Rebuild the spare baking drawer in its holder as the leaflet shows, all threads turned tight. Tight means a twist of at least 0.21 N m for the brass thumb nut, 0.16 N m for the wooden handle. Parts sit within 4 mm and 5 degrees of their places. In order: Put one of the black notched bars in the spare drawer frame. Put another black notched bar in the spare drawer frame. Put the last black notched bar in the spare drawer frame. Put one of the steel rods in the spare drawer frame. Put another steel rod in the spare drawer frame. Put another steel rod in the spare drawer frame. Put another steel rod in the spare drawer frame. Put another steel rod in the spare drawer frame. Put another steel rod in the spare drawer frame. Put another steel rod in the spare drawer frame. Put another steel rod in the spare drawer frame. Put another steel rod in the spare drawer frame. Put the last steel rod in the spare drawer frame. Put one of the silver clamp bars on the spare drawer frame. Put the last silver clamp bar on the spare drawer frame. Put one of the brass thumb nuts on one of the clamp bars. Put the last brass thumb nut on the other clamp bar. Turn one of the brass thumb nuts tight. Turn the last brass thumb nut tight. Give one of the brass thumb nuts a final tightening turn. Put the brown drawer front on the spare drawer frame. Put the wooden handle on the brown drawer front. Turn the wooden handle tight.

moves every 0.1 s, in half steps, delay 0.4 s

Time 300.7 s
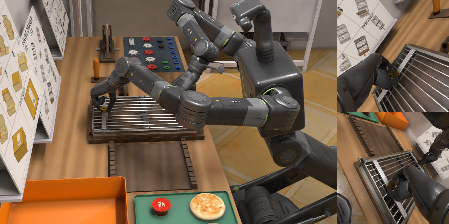C533 R529730617500600500417500444010t514529624i516565625m506543570r490540563l479539557e525668707 L455730607500600499592500461010t515470624i515435625m506456569r490460562l479460556e532686542

R502496499502574499500t502508498i500495498m500500499r500500499 L501496502501574502500t500495499i501506499m500500499r500500499l500500499
R502496499502544499500t501500500i500501500m500500502r500500502l500500501 L504496502500542503500t500501500i499500500m500500502r500500501l500501501
R502498499500498500500t500499500r500500502 L503496500498496501500t500501500i500499500m500500502
R502498499500452500500t501498500i501501500 L503498500497452500500t500502500i500498500e512494450
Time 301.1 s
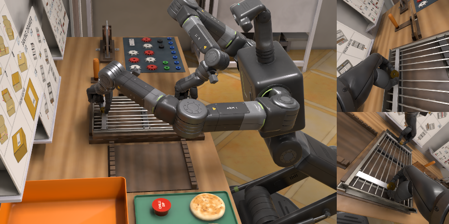C533 R529730617500600499400500507010t513529624i516565625m507543566r490540559l479539554e525658686 L454730607501600500548500412010t516471624i515434625m506456565r491460559l479459553e529695544

R503498500502424499500t501498500i500502500 L502498499500424500500t500502500i500498500
R502498503502414499500t500498500i500503500e492528587 L503498500500414500500t500503500i500498500
R502498503500410500500t500497500i500503500 L503496500501410502500t500503500i500497500
R502498503499410498500 L504498502500410500500
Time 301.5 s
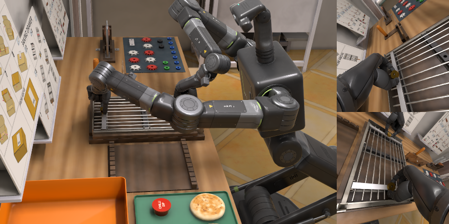C533 R529730616500600500403500525013t512527624i516566625m507543567r491540560l479539554e526656678 L454729607500600500532500405013t516473624i515433625m507456566r491460559l478460554e527696552

R503500500499412498500t500498500i500501500l501500501e501554598 L502500503500412500500t500502500m500500504r500500502l500500502e506456511
R501500502499408498500t501498500m500500503r500500502l500500502 L501498504500408500500m500500506l501501503
R501498502500408500500i499501500m500500505r500501504 L501496502501408502500m500500506r499499504l501502503
R501498502497410500500l500500502 L503496500501408502500m500501503r499499504l501501503e489472561
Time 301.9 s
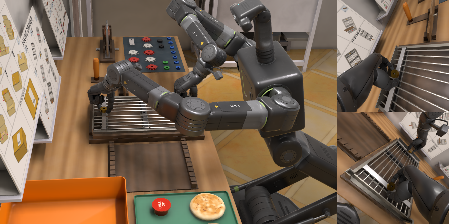C533 R529730616500600501407500464017t513524624i516569625m507543568r491540561l479539555e524662695 L455729607500600500581500441018t516475624i515430626m506456566r491460559l478460554e531691540

R502498499497412500500t501500500m500501503r500500502l500500502 L502498499500410500500m500500502l500500502
R502498499499414498500m499501502r499500502 L502496499500414500500m500500502r500500502e485486585
R500498497499414498500l500500502e480574500 L503498500500414500500r500500502l500500501
R500498497499422498500t501504500i500498501 L503498500500422500500t499498501i500504500l500500501
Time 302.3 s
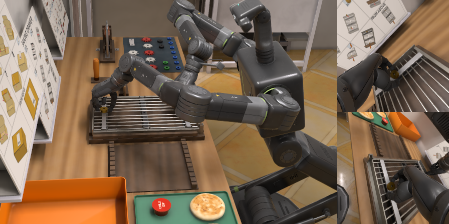C533 R529730617500600501449501414019t514522624i516570625m507543571r491540563l479539556e525673713 L454730607500600500600500503019t516477624i515428626m507456572r490460562l479462557e531682545

R502498499500456500500t501505500i500497501m500500501r500500501 L503498500499454498500t499496501i500506500
Ri500496500 L504500499500488497500t500496500i500506500
R504498499501504502500t500504500i500494500 L505498496502504499500t500494500i500506500
R503498498500516500500t500504500i500494500 L506498498500514500500t500494500i500501500
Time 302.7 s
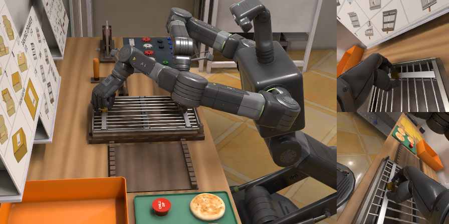C533 R529730616500600500507500400020t515522624i515571625m506544574r490540566l478539559e523685718 L454729607499600500580501560019t516477624i515428626m507457574r490460565l479461559e529679561

R502498499500544500500t500499500i500497500e514464512 L503498498500542500500t500496499i501505499
R502500499500572500500t501505498i501495498m500500499r500500499 L502498499500572500500t500491497i502511497m500500497r500500498l501499498
R503500498501586502500t501511497i501490497m500500497r500500497l501501498 L502498496500586500500t500487496i502517495r500500497
R503498498500588500500t501514496i501486495 L503498498500590500500t499486496m500500497l501499497
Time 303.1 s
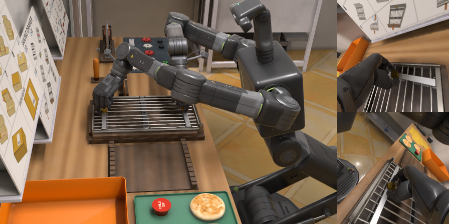C533 R529730617500600500517500401014t515527625i515567626m506544574r490540566l478539559e522689717 L454730607500600500573500568013t515473625i515433626m507457574r490459566l478461560e528679567

R502498499500588500500i501487496m500500497r500500497l501501497e506432462 L503496498500590500500t498486496i502516495m500500497r500500497
R502498499500590500500t502513497m500500497r500500497 L502496496502590499500m500500497r500500497l501500498
R502496499501594502500m500500497l500500498e499430420 L502496496503594500500m500500497l500500498
R502498499500596500500m500500497r500500497l500500498 L502496496503596500500m500500497r500500497l500500498
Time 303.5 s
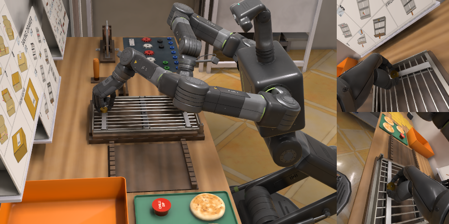C533 R529730617500600500468500405011t514528624i516565625m506544573r490540565l479540558e525680718 L455730608500600499597500525011t517472624i515435626m507457572r490459564l479460558e530680554

R502498499500596500500 L502496496501594502500
R502496499500594500500m500500497r500501497l500501498e503456396 L500496497501592502500m500500497r500499497l500499498
R502498499501592502500 L500496497501592502500
R502498499501590502500t502514496m500500497r500501497l500501498 L499496498500592500500t498486496m500500497r500499498l500499498
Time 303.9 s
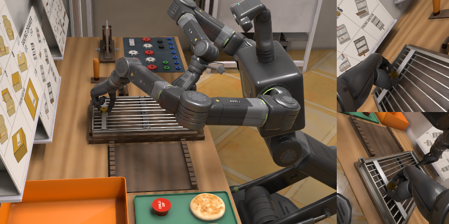C533 R529730617500600500417500444011t515529624i515564625m506544569r490540561l479540555e525667707 L455730608500600499592499461011t517471624i515435625m507456568r490459561l479460555e532686542

R502498499500572500500t501507498i501494498m500500499r500500499l500500499e510484431 L499496498500574500500t499493498i501508498m500500499l500500499
R503498500500542500500t501500500i500499500m500500502r500499501l500499501 L503496500502544499500t500501500i500501500m500500502r500501501l500501501
R503496500500516500500t501499500i500501500m500500502 L503496500t500501500i500499500m500500502
Rt501499500i500502500 L503496500500504500500t500502500i500499500
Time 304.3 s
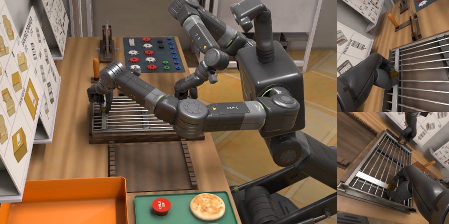C533 R529730617500600500400500508011t514528624i515564625m506544566r490541559l478541553e526657686 L455730607500600499549500413011t517471624i515435625m507456565r490459558l478459553e530695544

Rt501498500i500502500 Lt500502500i500498500
Rt501497500i500503500 Lt500503500i500498500
Rt501497500i500503500 Lt499505500i500496500m500500502r500500502l501500502
Ri500503500m500500502r500500502l500500502 Lt499504500m500500505r500500504l501501504
